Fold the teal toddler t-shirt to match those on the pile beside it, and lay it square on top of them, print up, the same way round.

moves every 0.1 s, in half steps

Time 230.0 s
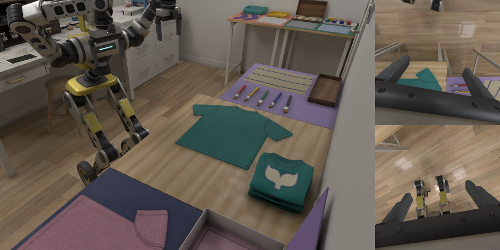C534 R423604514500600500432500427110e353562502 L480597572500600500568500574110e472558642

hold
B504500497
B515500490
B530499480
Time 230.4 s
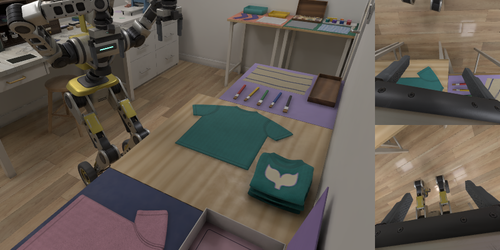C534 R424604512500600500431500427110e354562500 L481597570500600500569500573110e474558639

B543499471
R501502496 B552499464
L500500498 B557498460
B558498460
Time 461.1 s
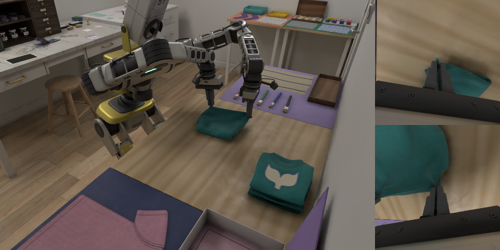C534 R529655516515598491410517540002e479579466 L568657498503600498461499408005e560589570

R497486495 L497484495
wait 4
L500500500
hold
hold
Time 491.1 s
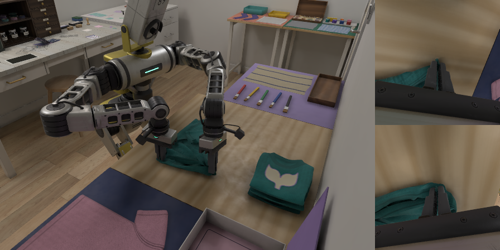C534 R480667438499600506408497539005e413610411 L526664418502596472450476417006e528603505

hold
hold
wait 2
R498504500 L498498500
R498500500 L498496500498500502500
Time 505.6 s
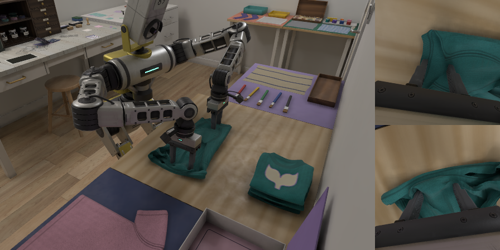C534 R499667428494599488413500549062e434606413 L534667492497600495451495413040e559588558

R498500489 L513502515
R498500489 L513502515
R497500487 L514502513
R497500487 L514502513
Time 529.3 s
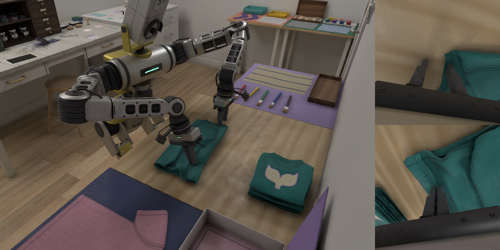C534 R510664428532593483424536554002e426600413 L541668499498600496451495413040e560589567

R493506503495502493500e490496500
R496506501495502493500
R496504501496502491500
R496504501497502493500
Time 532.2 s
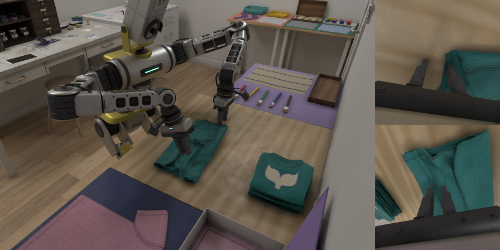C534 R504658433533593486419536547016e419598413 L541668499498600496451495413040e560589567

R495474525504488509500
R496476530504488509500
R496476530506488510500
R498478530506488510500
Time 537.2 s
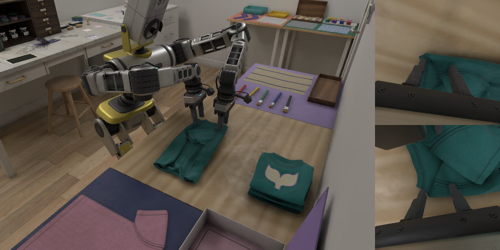C534 R515663496517598491456499410048e471592440 L540663485498600501456500410048e558587552

R500500500
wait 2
R500504502 L500502500
R500506502 L502506502
R500508502 L503508503
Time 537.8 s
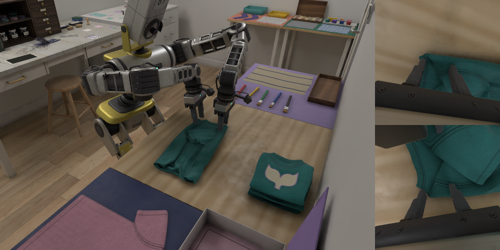C534 R515664497517598491456499410048e472592441 L540664486498600501456500410048e558587552

R501510504 L503510503
R501510504500502500500 L502508502
R502506502 L502506502
hold
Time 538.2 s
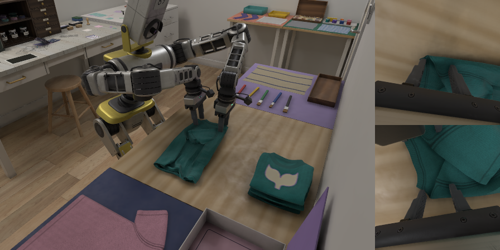C534 R515665497517598491455499411048e472593441 L541666486498600501456500410048e558588552

L500502500
hold
hold
R500502500
R500506500 L500504500
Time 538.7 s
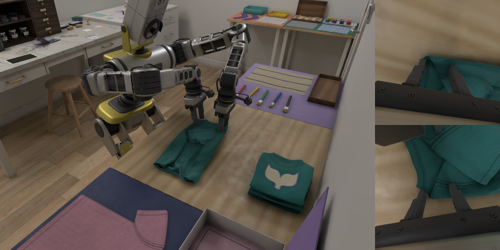C534 R516666497517598491455499411048e472593441 L541666486498600501456500410048e558588552

R500510500 L500508500
R500510500 L500508500
R500510500
R500508500 L502504500
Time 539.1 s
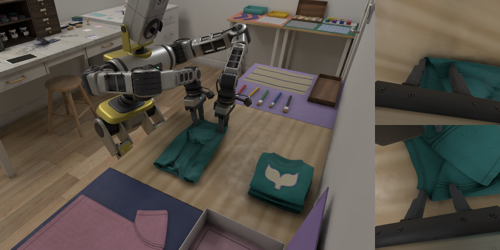C534 R516667497517598491455499411048e473594441 L541667486498600501456500410048e558589552

hold
L500504500
R500504500
hold
R500506500 L502504502
hold
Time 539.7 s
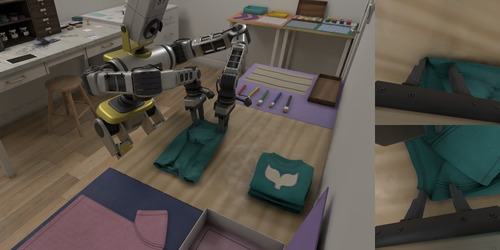C534 R516667497517598490455499411048e473594442 L541667486498600500456500410048e558589552

R500504500500500500497 L500506500
R500504500500500500496
R500506500
R500506500502500500503
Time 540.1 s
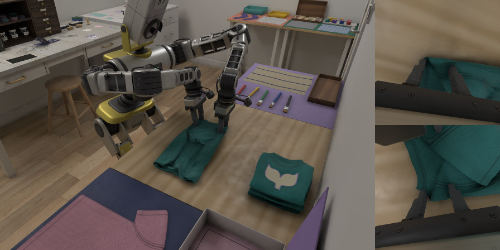C534 R516667497516598490455498411045e473594442 L541667486498600500456499410048e558589552

hold
hold
hold
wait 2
R500506498500500500497 L502504502500500500497
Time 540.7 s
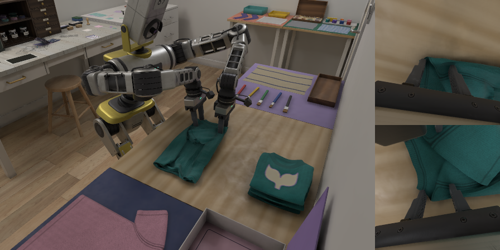C534 R516667497516598490455499411048e473594442 L541667486498600500456499410048e558589552

hold
R500504500502500500497 L500506500502500498497
hold
R500506500502500498497 L502504502502500500497
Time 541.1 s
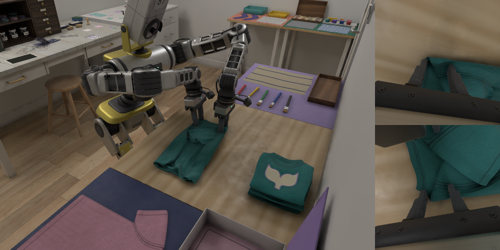C534 R515667497516598490455498411040e473594442 L541667486499600500456499410040e558589552

L502506502
R502506502500500500497 L500506502502500500497
hold
R500506500502500500497 L502506502502500500497
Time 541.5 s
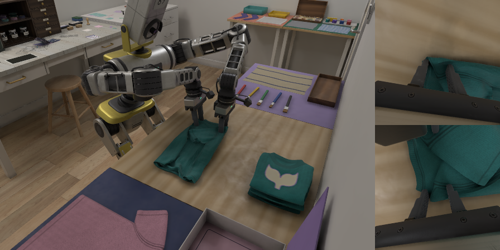C534 R516667497516598490455498411035e473594442 L541667486498600500456499410035e558589552

hold
R500506500502500498497 L502506502502498500497
hold
R502506502500500500497 L502508502502500498497
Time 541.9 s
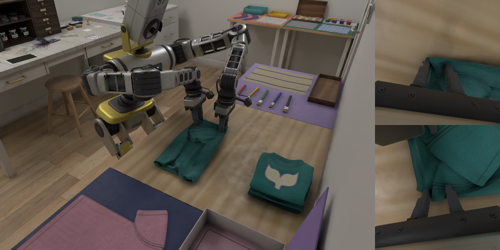C534 R515667497517598490455499411030e473594441 L541667486498600500456499410030e558589552

hold
R500506500502500500497 L501506504502500500497
R500506500
R502506502502500500497 L502506502502500500497
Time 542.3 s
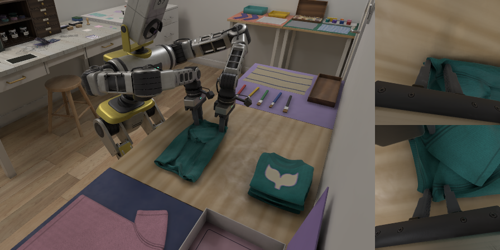C534 R515667497516598490455499411025e473594441 L541667486498600500456499410026e558589552

hold
R500506500500498500497 L500508502502500498497
hold
R500506500502500500497 L501506504502500500497
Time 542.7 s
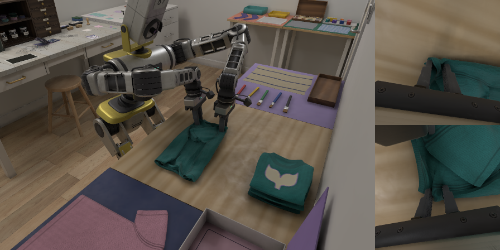C534 R515667497516598490456498410022e473594442 L541667486499600500456500410023e558589552

hold
R502506502500500500497 L502506502502500500497
hold
R500506500502500500497 L500508502502500500497
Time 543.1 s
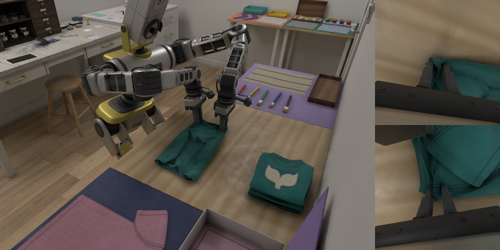C534 R516667497516598490455498410016e473594442 L541667486499600500456500410018e558589552

hold
R500506500500500500497 L502506502502500500497
hold
R500506502500500500497 L502506502502500500497
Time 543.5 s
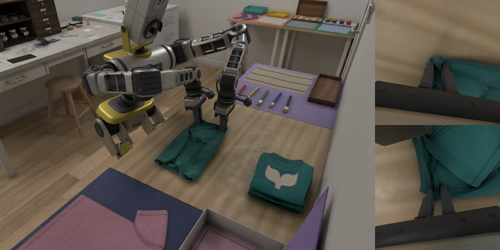C534 R515667497516598490455498411012e473594442 L541667486498600500456500410015e558589552

hold
R502506500502500500497 L502508502500500500497
hold
R500506500502500500497 L502506502502500500497
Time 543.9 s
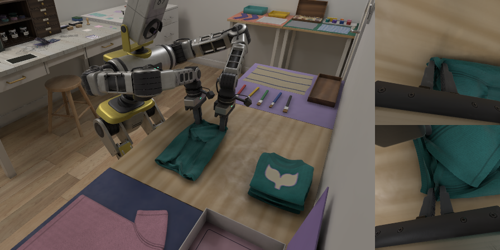C534 R516667497516598490455498411011e473594442 L541667486499600500456499410014e558589552

hold
L500508502502500500497
L500506502
L502506502502500500497
hold
L500506502502498500497
hold
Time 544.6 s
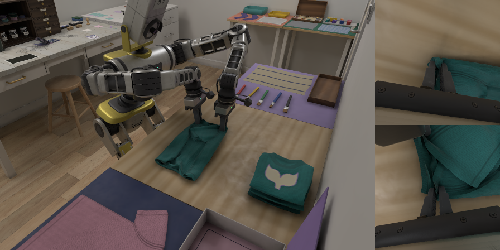C534 R516667497516598491455499411009e473594441 L541667486498600500456500410011e558589552

L502506502
hold
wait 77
R500504500500500500497 L500504502500500498497
R500502500 L500502502
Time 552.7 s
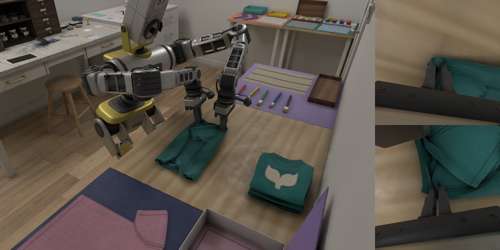C534 R516667497516598491455499411006e473594441 L541667486499600500456500410009e558589552

R500498500 L500498502
R498494500 L500492500
R498488498500500498500 L500486498500500502497
R498482498 L498482498
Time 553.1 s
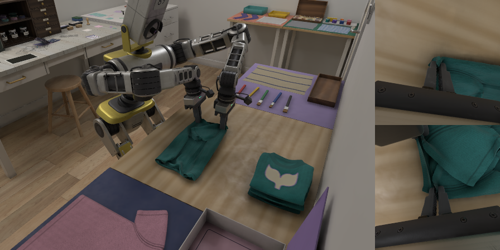C534 R515665497517598491455499411006e472593441 L540665486498600500456499410007e558588552

R498478498502500498500 L499478496500502500500
R499474496 L497474495
R497470493 L497470493
R496468491502500500500 L496468489
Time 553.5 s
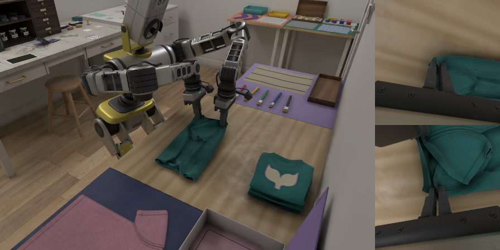C534 R515659496518598492455501411006e470591439 L540659485498600500455500410007e557586552

R493466486502500498500 L493466484
R491466484502500498500 L490466481
R490466481502500498500 L490466479
R489466477502500498500 L489466475498502502500
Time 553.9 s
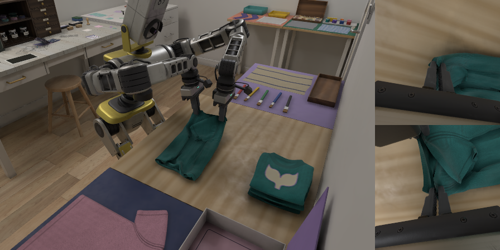C534 R513651492519598494455503411006e465588435 L538651480498600500455499411007e555583550

R487468475502500498500 L487468473
R487472473502502498500 L485470472
R488474471 L486474470
R486476470502500498500 L486476468
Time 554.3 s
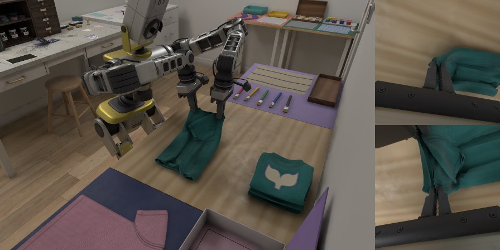C534 R510645486520598495454505411006e458586430 L535645475498600500455499411007e552581545

R484476468 L484478468498500500500
R484478468502500498500 L483480466
R485482466 L483482466
R483484464502500498500 L483484464
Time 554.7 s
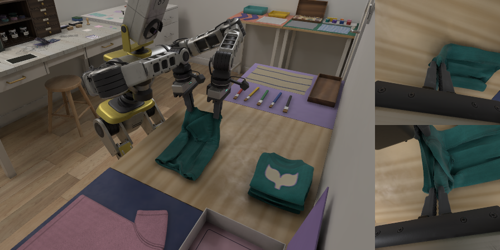C534 R507641479521598497455507411006e450586425 L531641467498600499455498411007e549580538

R481486465 L481488463498502502500
R481490465502502500500 L481490463
R483492464502502498500e455504480 L482492461
R482494461502500498500e453506480 L482494461
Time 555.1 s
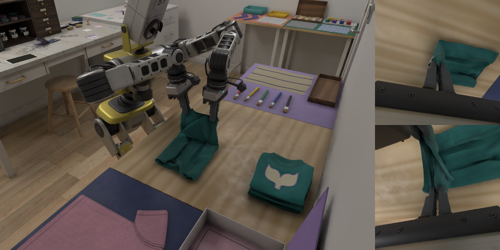C534 R503638471523597499454509412006e440588420 L527638459497600498454497411007e544580531

R482496461502500498500e453510480 L482496461
R481498463502500498500 L482498461
R481502463 L482502461498502500500
R482504461502500498500 L482504461
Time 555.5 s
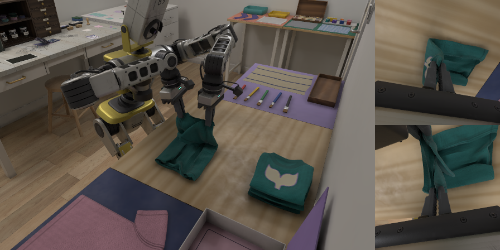C534 R498638462524597500454512412006e431590416 L522638449497600498453497412007e539582522

R484508462 L481508463
R481510463502502498500 L481510463
R483512466502502498500 L483510464498500502500
R483514466 L483514464
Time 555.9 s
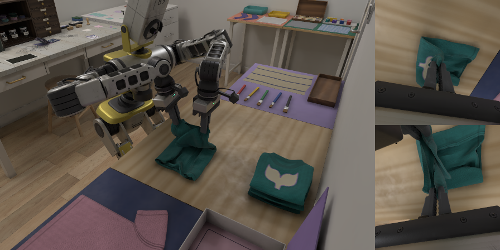C534 R494640454525597502454514412006e421595414 L518640441496600497453496412007e533585515

R484516468502500498500 L484516468
R487516473 L485516472
R489516477502500500500 L489516475
R490516479 L490516479498502500500
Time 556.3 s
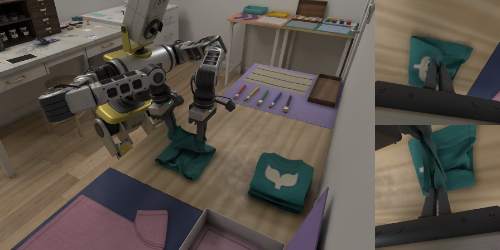C534 R491644448526597504454516413006e415599412 L515644435496600497453495412007e527589509

R492514482500500498500 L492516482
R493512486 L493514486
R494510489502500498500 L494510489
R498508491 L498506491
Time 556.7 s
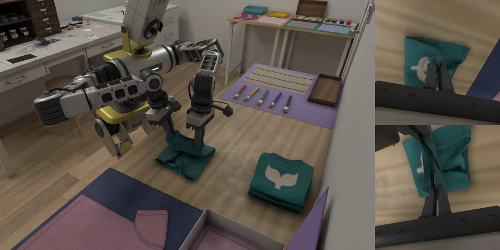C534 R490646445527596505454517413006e410602412 L514646432496600496452495412007e525592506

R499504494 L497506493
R498502498
hold
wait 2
R498502498 L498502498
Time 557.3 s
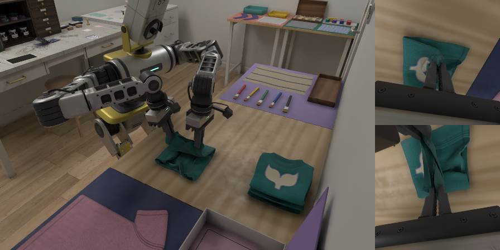C534 R490647444527596505454517413006e410602412 L514647432496600496452495412007e524592506

R497506495502500498500 L499506496
R496510491504500499500 L498510491
R494514489505500497500 L495514487
R495518487507500495500 L493518486498500502500
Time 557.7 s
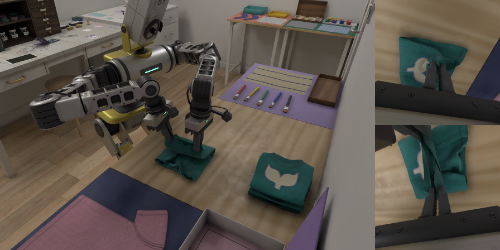C534 R489649442529596508454521414006e407604412 L513649430496600496452495412007e522594504

R493520486509502496500 L493520486
R493520486507502495505 L495522485498500500500
R493522486507500497500 L495522487
R495524487507500495500 L496524489498500500500
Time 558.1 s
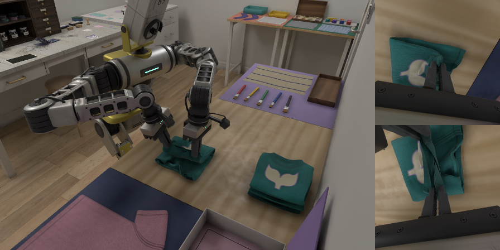C534 R487654439531594513454527415006e401608413 L511654427496600495453493412007e519598502

R494524489509500496500 L496524489
R496524491509500496500 L496526491498500502500
R497524493507500495500e481504504 L497526493
R497522495507500497500 L499522496498500500500
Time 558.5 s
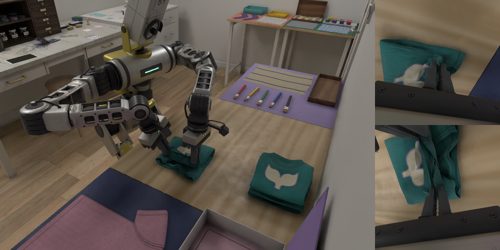C534 R486659437535592519455534417006e397611413 L511660425495600493453492412007e518602501

R497520495507500497500 L497520495
R499516496 L498514498
R498508498502500498500 L500508498
R500504500
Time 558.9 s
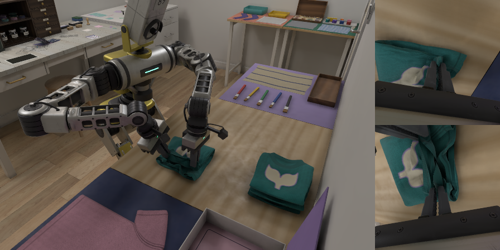C534 R486662436536591522456537418006e395612414 L511662424496600493453492412007e518603500

R500502500 L500502500
hold
hold
hold
R500500500500500500524 L500502500500500500524
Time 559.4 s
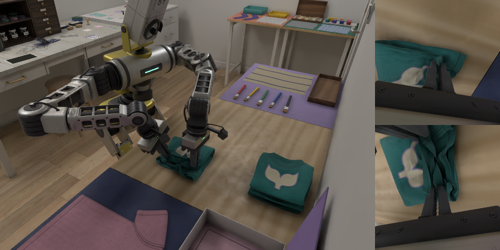C534 R486662436536591522456537418006e395612414 L510662424496600493453492412007e518603500

hold
hold
hold
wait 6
R500498500498500502506 L500496500500500502506
